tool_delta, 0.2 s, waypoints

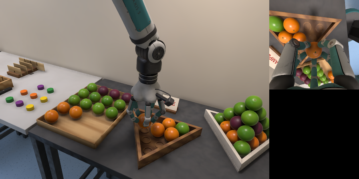R 51 438 575, -1 100 0, -97 -1 24, 44, tips 0 -30 146, 29 -9 146, 17 24 146, -18 25 146, -30 -10 146. Base. Camera 1404, 2 49 87, 100 -4 0

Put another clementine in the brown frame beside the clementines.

R509458509501500493485t500510496i485503494m493489495r509486493l515505494 B500500500
